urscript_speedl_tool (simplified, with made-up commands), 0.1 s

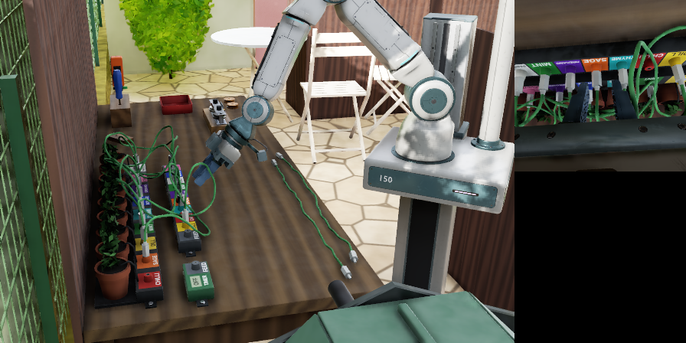R -148 605 1378, -67 73 -15, 22 1 -98, 29. Base. Camera 699, 0 39 92, 100 0 0

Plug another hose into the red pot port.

speedl(in_tool([0.046, 0.056, -0.071, 0.01, 0.67, 0.01]), a=5)
rq_move(189)
set_base([0.000, 0.000, 0.00])
